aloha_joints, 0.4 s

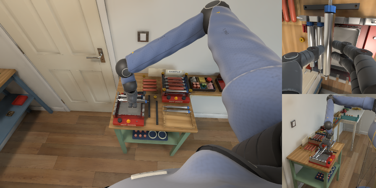R joints 91 31 -118 120 -73 -29 21, 651 -155 131, 27 -12 -96, -89 36 -30, 15, tips 0 -22 176, 15 16 178, -15 16 178. Torso joints 878. Base. Head -19 51. Camera 130 -30 868, 59 -20 -78, -33 -94 0
[1.590, 0.545, -2.052, 2.095, -1.267, -0.500, 0.359, 0.10, 0.000, -0.022, 0.176, 0.015, 0.016, 0.178, -0.015, 0.016, 0.178, 0.878, 0.000, 0.000, 0.000, -0.333, 0.887]

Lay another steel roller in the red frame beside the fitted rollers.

[1.565, 0.492, -2.047, 2.034, -1.251, -0.502, 0.352, 0.01, 0.000, 0.001, 0.166, 0.015, -0.002, 0.170, -0.015, -0.001, 0.171, 0.877, 0.000, 0.000, 0.000, -0.333, 0.886]
